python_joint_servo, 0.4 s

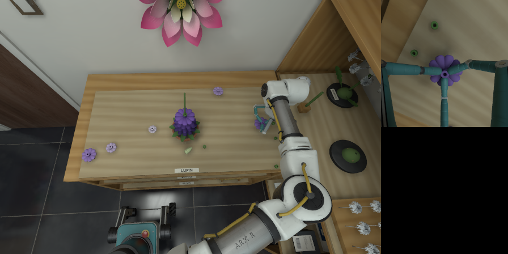R joints 110 70 -113 68 98 -80 -99, 572 -677 797, 0 0 -100, -9 100 0, 13, tips 0 -13 167, 12 7 167, -11 6 167. Torso joints 242. Base. Camera 230 -296 1587, 40 -4 -91, -5 -100 2
arm.servo_j([1.912, 1.215, -1.973, 1.184, 1.713, -1.392, -1.719])
arm.gripper.move(0.013)
arm.move_thumb(0.000, -0.013, 0.167)
arm.move_index(0.012, 0.007, 0.167)
arm.move_middle(-0.011, 0.006, 0.167)
torso.move(0.242)
base.move(0.000, 0.000, 0.000)

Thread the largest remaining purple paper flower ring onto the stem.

arm.servo_j([2.088, 1.256, -1.901, 1.401, 1.673, -1.615, -1.534])
arm.gripper.move(0.000)
arm.move_thumb(0.000, -0.011, 0.166)
arm.move_index(0.010, 0.005, 0.166)
arm.move_middle(-0.008, 0.005, 0.166)
